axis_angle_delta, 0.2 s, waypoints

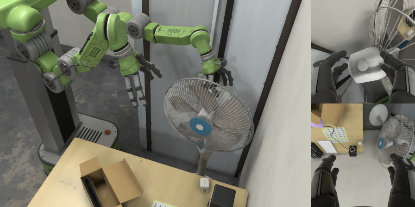R 620 -296 1185, 49 0 -87, 0 100 0, 126, tips 18 -74 147, 18 74 147, -18 74 147, -18 -74 147. L 837 35 964, 53 -22 -82, -45 -89 -5, 80, tips 18 48 147, 18 -48 147, -18 -48 147, -18 55 145. Camera 926 -1044 1946, -24 65 -72, 94 35 0

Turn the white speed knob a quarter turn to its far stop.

right position: 0.0 0.0 0.0
left position: -0.2 0.2 1.2; rotation: 0.10 -0.36 0.93 0.1; gripper: 8.0; thumb: 0.0 0.0 0.0; index: 0.0 0.0 0.0; middle: 0.0 0.0 0.0; ring: 0.0 -0.7 0.1
